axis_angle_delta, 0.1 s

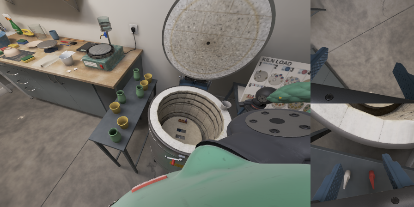R 205 -743 615, 0 0 -100, 94 -34 0, 66. L 592 692 1053, 0 0 -100, 0 100 0, 110. Base. Head -30 50. Camera 121 -38 1267, 55 -32 -77, -50 -87 0

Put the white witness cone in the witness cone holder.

right position: -4.4 -2.4 -0.2; rotation: -0.62 0.78 -0.13 0.1
left position: 0.0 0.0 0.0
base: 0.0 0.0 0.0
